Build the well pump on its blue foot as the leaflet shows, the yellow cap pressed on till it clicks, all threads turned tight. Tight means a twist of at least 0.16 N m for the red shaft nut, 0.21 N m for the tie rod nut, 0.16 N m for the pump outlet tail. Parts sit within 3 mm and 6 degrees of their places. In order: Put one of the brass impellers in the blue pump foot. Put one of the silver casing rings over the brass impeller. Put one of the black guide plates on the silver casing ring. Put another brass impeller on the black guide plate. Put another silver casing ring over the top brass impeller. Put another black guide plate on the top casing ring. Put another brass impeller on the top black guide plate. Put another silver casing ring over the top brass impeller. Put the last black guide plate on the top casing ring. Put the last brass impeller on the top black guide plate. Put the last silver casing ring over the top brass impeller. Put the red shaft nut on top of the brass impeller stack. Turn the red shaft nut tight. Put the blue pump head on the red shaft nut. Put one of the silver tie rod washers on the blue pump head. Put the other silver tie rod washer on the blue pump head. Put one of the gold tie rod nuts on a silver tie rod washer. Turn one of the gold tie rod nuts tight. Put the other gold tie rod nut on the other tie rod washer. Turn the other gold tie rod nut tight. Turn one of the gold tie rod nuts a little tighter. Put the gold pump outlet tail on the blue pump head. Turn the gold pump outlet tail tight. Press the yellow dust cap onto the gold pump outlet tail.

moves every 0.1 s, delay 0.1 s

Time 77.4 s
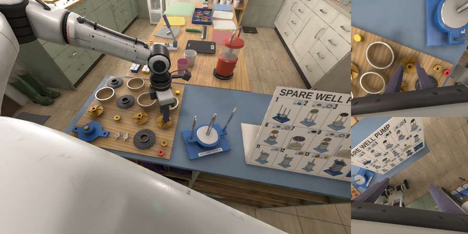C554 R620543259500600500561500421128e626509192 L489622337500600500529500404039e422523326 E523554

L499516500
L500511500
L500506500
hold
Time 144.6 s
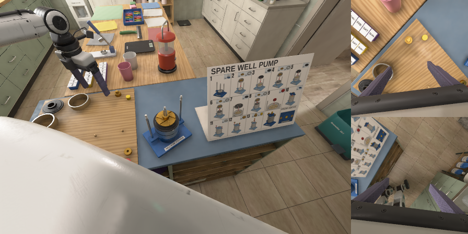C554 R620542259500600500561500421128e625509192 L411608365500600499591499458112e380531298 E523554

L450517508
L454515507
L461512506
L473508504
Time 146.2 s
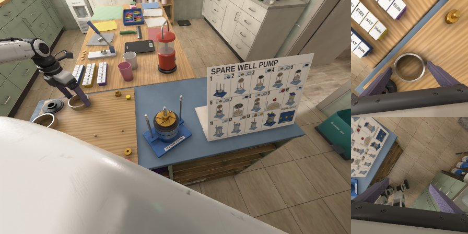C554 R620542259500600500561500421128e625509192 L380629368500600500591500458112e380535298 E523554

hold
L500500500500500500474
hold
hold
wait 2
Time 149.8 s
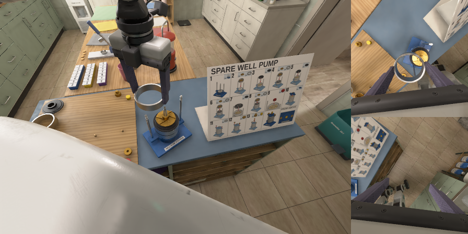C554 R620542259500600500561500421128e625509192 L484578325499600500591501458095e409511318 E523554

L517495493
L507497497
L502499499
hold
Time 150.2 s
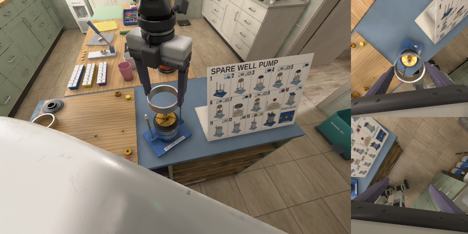C554 R620542259500600500561500421128e625509192 L493576321500600500591500458095e418508321 E523554

hold
L499505501
L499512501
L500523500
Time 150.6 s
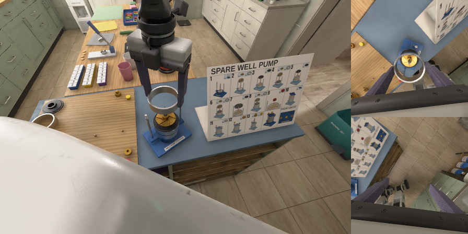C554 R620542259500600500561500421128e625509192 L492578322500600500591500458095e418509321 E523554

L500533500
L499538500e500512504
L500537500
L500528500
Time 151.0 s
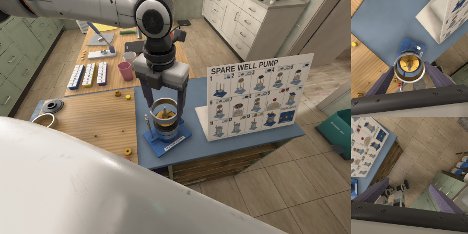C554 R620542259500600500561500421128e625509192 L492592322500600500591500458095e418514323 E523554

L500519500
L500512500
L500509500
L500504500
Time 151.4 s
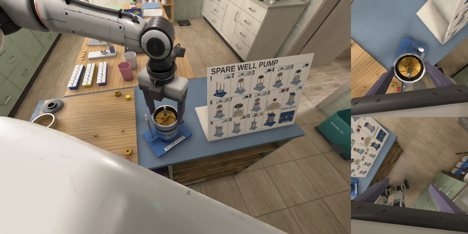C554 R620542259500600500561500421128e625509192 L493601322500600500591500458095e419518324 E523554

hold
hold
L500501500500500500515
hold
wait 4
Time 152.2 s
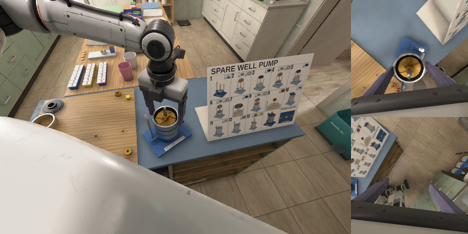C554 R620542259500600500561500421128e625509192 L492602322500600500591500458110e419519324 E523554

L500496499
L500490499
L500479500
L500466501
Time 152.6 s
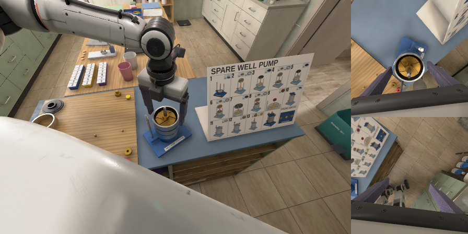C554 R620542259500600500561500421128e625509192 L492600321500600500591500458110e419518324 E523554

L500459500e496482494
L499460500e497480493
L494470503
L485486508
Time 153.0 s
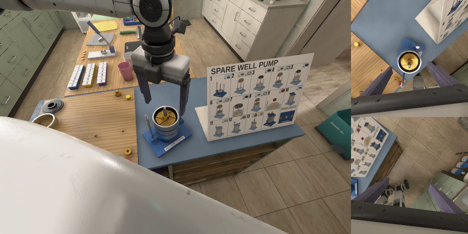C554 R620542259500600500561500421128e625509192 L492584322500600500591500458110e417511322 E523554

L474500515500500500460
L463509521500500500460
L457513524500500500460
L455514525
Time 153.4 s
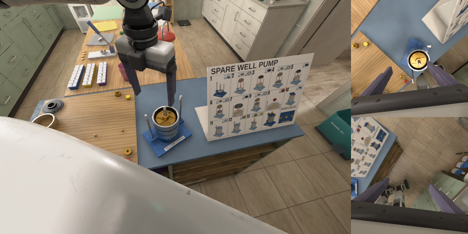C554 R620542259500600500561500421128e625509192 L482581328500600500591500458110e407514318 E523554

L454514526500500501460e469513481
L455514527500500501477
L455513528
L455513527
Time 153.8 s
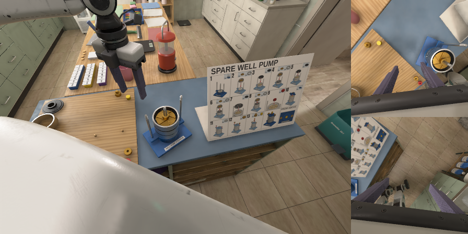C554 R620542259500600500561500421128e625509192 L462588340501600500591499458070e393521310 E523554

L455513527
L455513528
L455514528
L456513528
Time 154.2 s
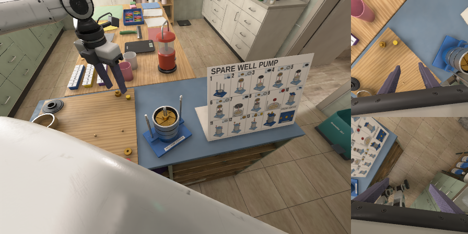C554 R620542259500600500561500421128e625509192 L442593352501600499591499458058e385527303 E523554

L456513527
L455513527e497502496
L453514524e497501496
L452513520e497502496
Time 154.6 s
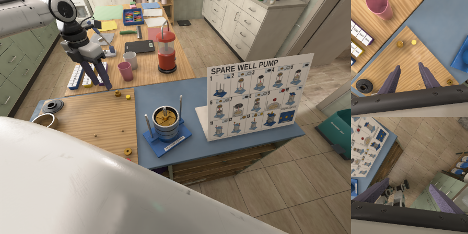C554 R620542259500600500561500421128e625509192 L422600364501600499591499458058e382529301 E523554

L450514514
L449513510
L449513506
L449513503
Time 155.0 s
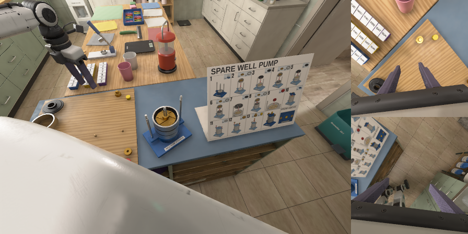C554 R620543259500600500561500421128e625509192 L400606371501600499591499458058e381531299 E523554

L448513499
L448513495
L448513492
L448513490
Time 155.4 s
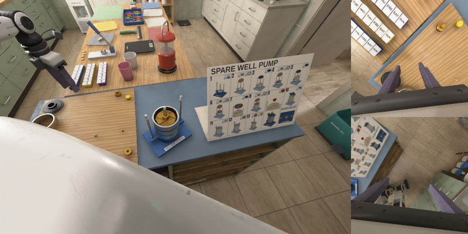C554 R620542259500600500561500421128e625509192 L378611371501600500591499458058e379533297 E523554

L451512488
L455510487
L464508490
L476505493
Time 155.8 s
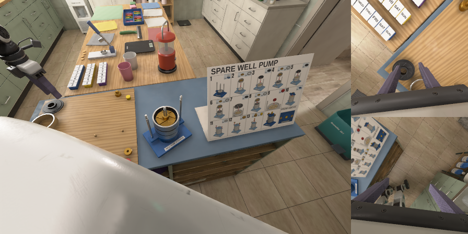C554 R620542259500600500561500421128e626509192 L356617366501600500591499458058e379535296 E523554

L487503496
hold
hold
hold
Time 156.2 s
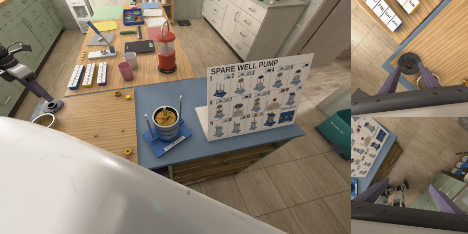C554 R620542259500600500561500421128e625509192 L349618364500600500591500458058e380536297 E523554

hold
L499507497
L498514494
L497521495
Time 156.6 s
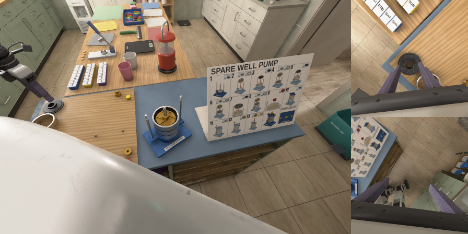C554 R620543259500600500561500421128e625509192 L349619364500600500591500458058e379536297 E523554

L498524497
L500520499
L500513500e504501505
hold
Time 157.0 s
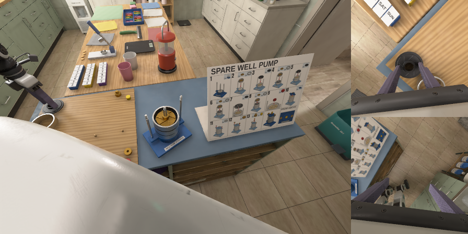C554 R620542259500600500561500421128e625509192 L348629362500600500591500458058e380539298 E523554

L500501501
hold
L500500500500500500474
hold
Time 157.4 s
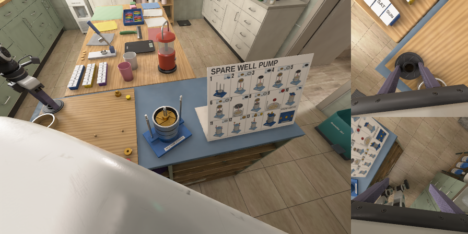C554 R620543259500600500561500421128e625509192 L348630362500600500591500458058e381539299 E523554

hold
hold
hold
hold
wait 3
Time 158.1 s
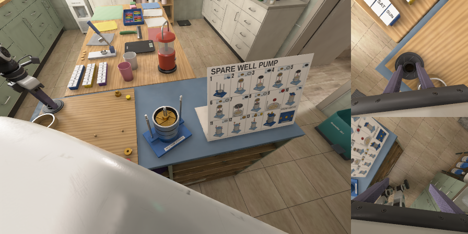C554 R620543259500600500561500421128e625509192 L348630362500600500591500458041e381539299 E523554

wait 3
L500494500
L501485500
L502474501
L505466502
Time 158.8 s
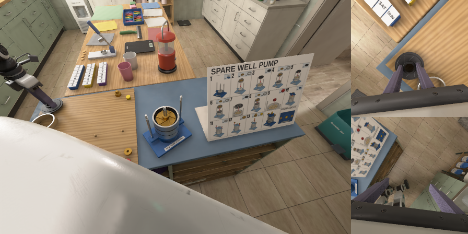C554 R620543259500600500561500421128e626509192 L348627362500600500591500458041e380537298 E523554

L517471505
L529483510
L541493515
L549498517
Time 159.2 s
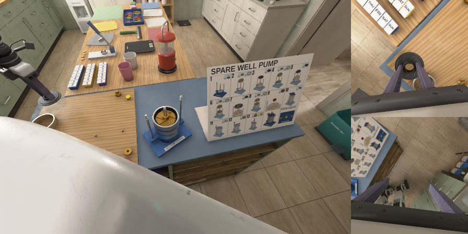C554 R620543259500600500561500421128e626509192 L355616365500600500591500458041e377534294 E523554

L551499518
L551499518
L548500517
Re500500501 L542500515e512494515
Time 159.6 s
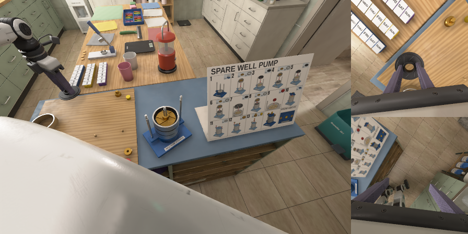C554 R620543259500600500561500421128e625509192 L377615372499600500591500458041e380534298 E523554

L530500511
L519499507
L509500502
hold
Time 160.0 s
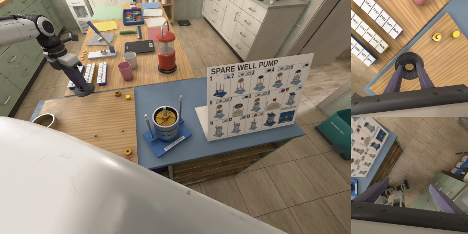C554 R620543259500600500561500421128e625509192 L391615377500600500591500458041e385532304 E523554

L499500500
hold
hold
B500500495
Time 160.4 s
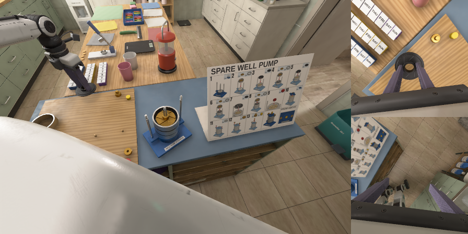C554 R620542259500600500561500421128e626509192 L392615377500600500591500458041e385532304 E523554

B500500486
B500500475
L501499500 B500500465
R501500499 L502499501 B500500456
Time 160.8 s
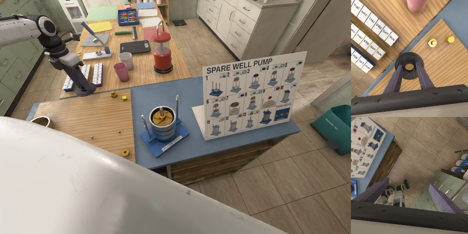C554 R620542259500600500561500421128e626509192 L392615377500600500591500458041e385532304 E523554

B500500448
B500500440
R500500499 B500500434
L501500500 B500500429
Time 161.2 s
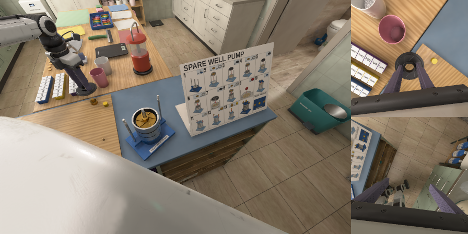C554 R620542258500600500561500421128e626509192 L392615377500600500591500458041e385532304 E523554

B500500425
B500500422
B500500421
B500500421
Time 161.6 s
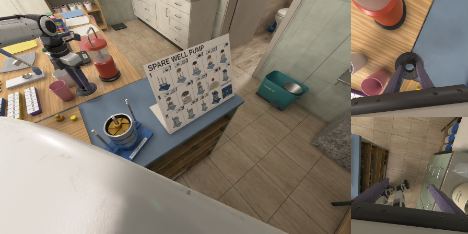C554 R620542258500600500561500421128e626509191 L392615377500600500591500458041e385532304 E523554

L500500500501500500500 B500500423
B500500426
B500500430
L499499500 B500500436
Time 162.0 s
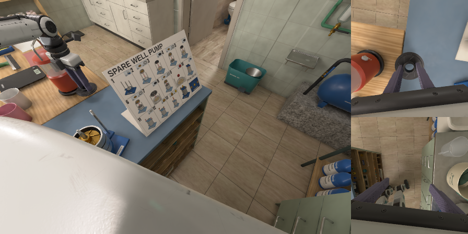C554 R620542258500600500561500421128e626509191 L392615377500600500591500458041e385532304 E523554

B500500442
B500500450
B500500458
R500500501 L499500500 B500500468
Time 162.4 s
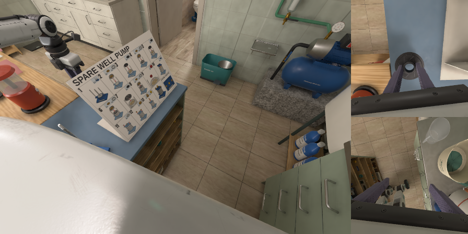C554 R620542258500600500561500421128e625509191 L392615377500600500591500458041e385532304 E523554

L499500499 B500500478
B500500488
R499500501 L499500499 B504500496
L499500500 B515500500
